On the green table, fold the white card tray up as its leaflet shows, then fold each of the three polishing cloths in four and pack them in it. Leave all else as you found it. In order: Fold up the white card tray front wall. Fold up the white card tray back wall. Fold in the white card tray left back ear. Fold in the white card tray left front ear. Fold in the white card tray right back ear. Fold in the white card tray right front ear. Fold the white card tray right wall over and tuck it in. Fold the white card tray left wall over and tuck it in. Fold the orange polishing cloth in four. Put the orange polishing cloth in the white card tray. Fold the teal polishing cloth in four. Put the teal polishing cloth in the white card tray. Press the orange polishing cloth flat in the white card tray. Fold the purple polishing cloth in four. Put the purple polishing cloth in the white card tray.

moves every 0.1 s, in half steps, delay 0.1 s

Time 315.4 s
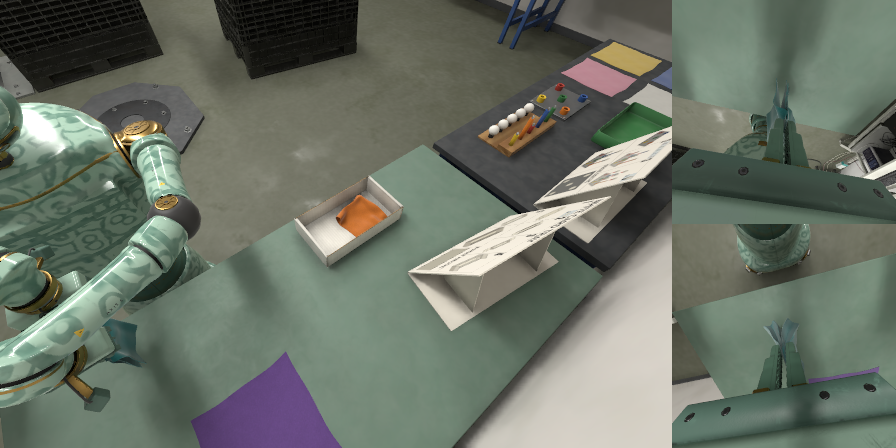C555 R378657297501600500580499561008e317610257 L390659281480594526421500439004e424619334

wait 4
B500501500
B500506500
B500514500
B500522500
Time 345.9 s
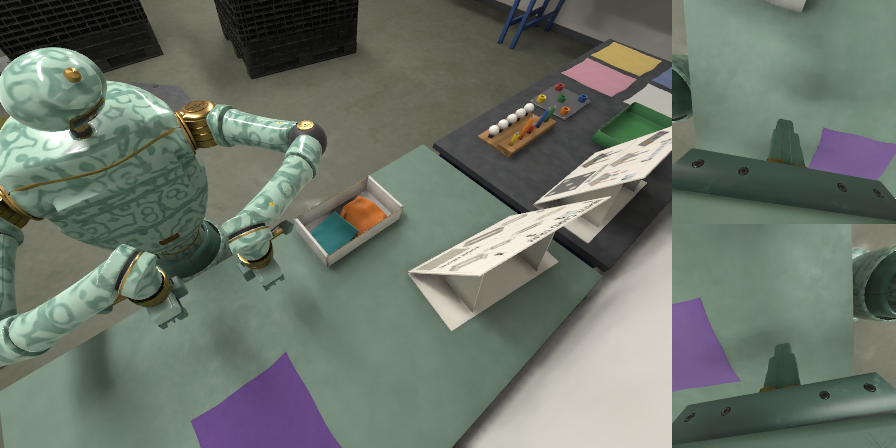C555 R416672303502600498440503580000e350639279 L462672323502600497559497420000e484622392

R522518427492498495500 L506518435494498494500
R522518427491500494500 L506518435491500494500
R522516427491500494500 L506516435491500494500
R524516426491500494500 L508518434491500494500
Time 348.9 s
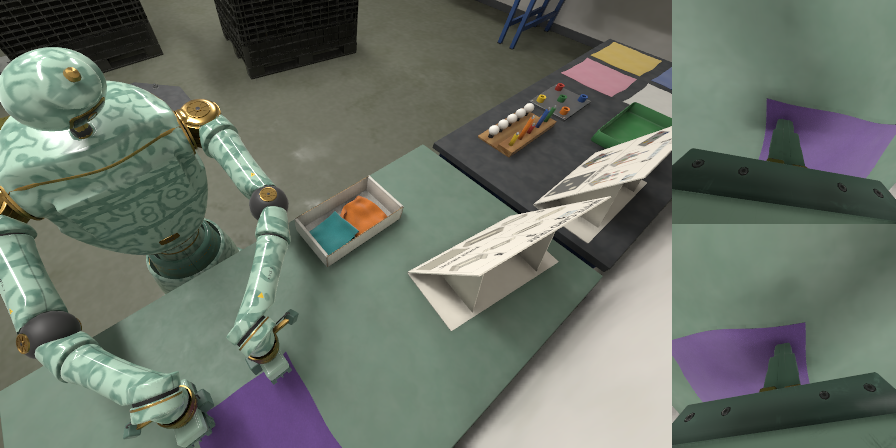C555 R433703253513598484440521577000e359658290 L468703281512598483559479422000e462643362

R490502511 L492504510
R485504517 L487504517
R482504523 L483504525
R479506527 L480506529
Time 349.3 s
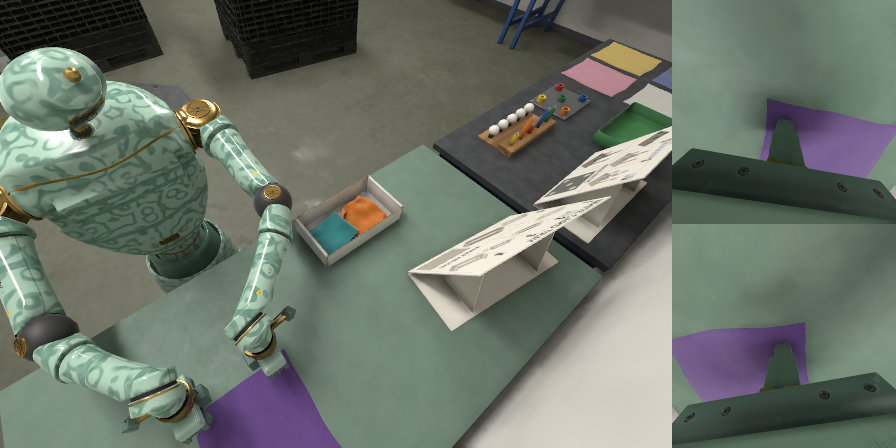C555 R431703256513598483440521577000e356660289 L466703283513598483559479422000e464643364

R478508528 L478508528
R476510529 L476508529
R475510532 L477510531
R475512532 L478510533
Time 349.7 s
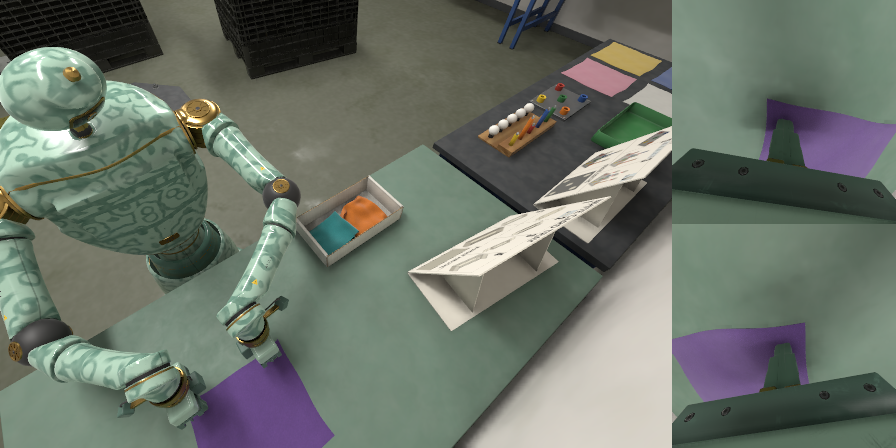C555 R426703262513598483441522577000e350665288 L461703289513598483559478422000e469644368

R475512532 L475512532
R475512532 L475512532
R474512530 L475512532
R474512530 L477512531
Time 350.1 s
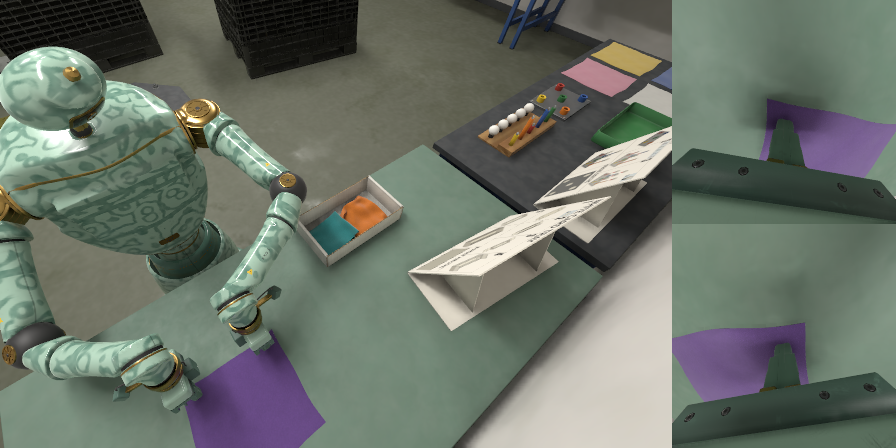C555 R421703268514598483441522577000e345668287 L457703295513598482559478423000e472643373

R474512533 L475512532
R475512532 L476512534
R475512532 L476512534
R475512532 L475512532
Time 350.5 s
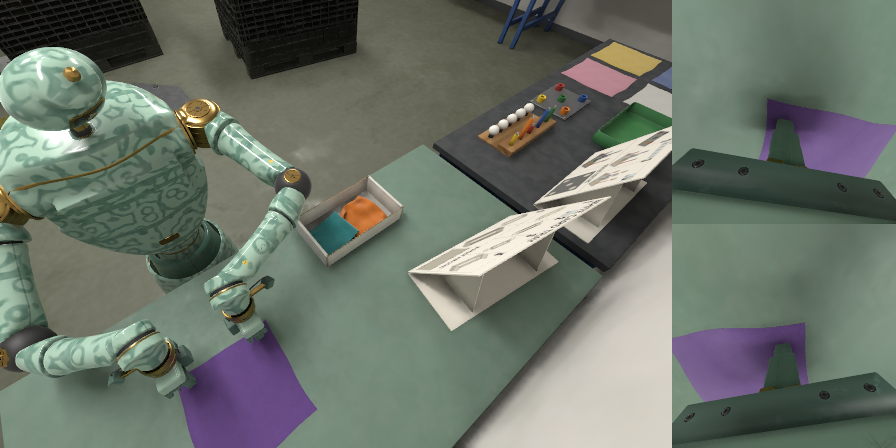C555 R416703275514598483441522577000e340670286 L452703302513598482559478422000e475643376

R474512533 L475512532
R474512533 L475512532
R474512533 L475512532
R475512532 L475512532
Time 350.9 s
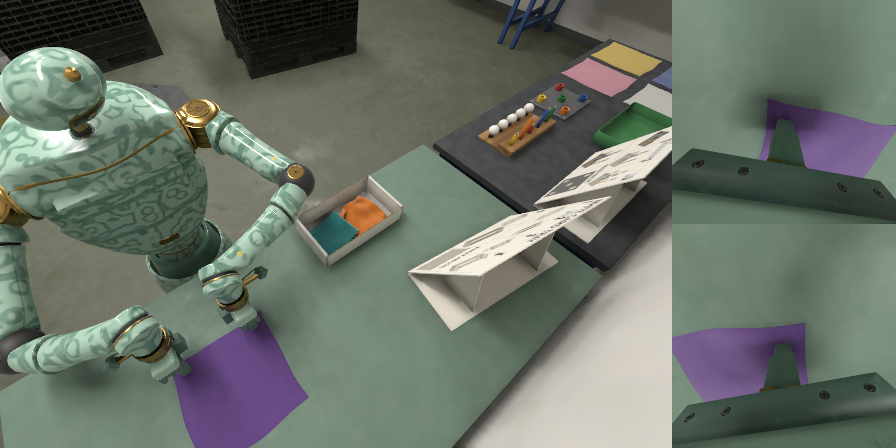C555 R411703281514597483441522577000e335671284 L447703308513598482559478423000e477642379

R475512532 L476512534
R475512532 L476512534
R474512533 L474512533
R474512533 L474512533
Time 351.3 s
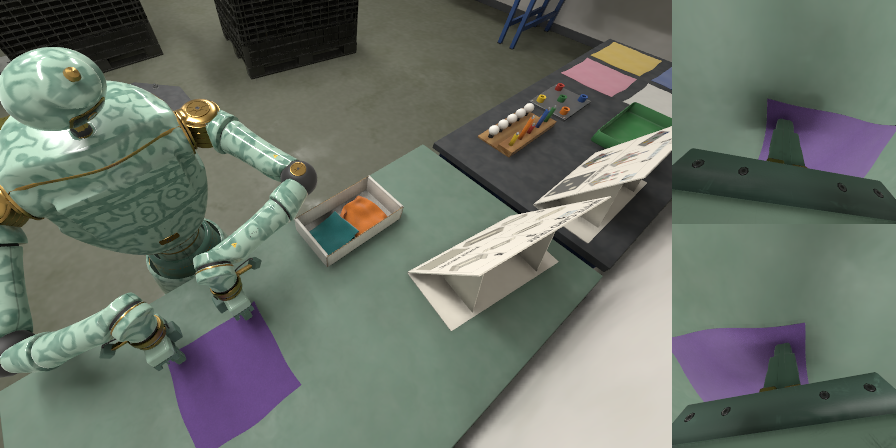C555 R407703288514597483441522577000e331671283 L442703315513598482559478423000e479642381

R474512533 L475514532
R478512528502500503500 L479512530
R482512523 L481512526
R486512519 L487512520
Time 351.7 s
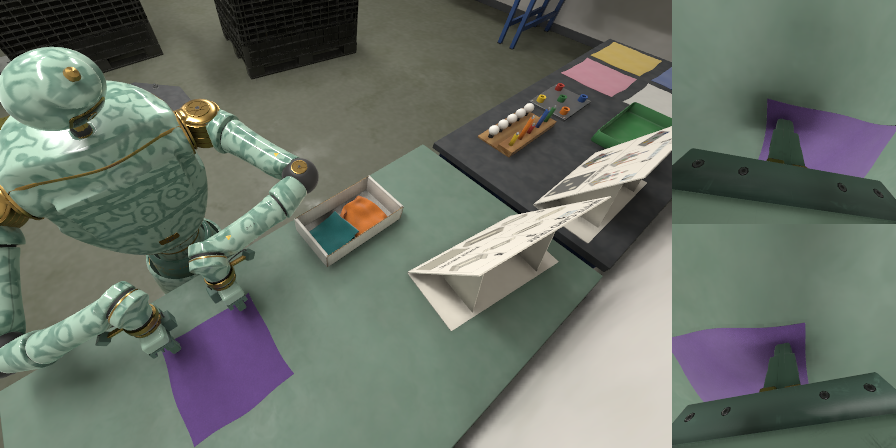C555 R402703293513598482441522577000e328670282 L437703321513598483559479422000e479641382

R488510515 L491510515
R492510510 L494510509
hold
L498510504
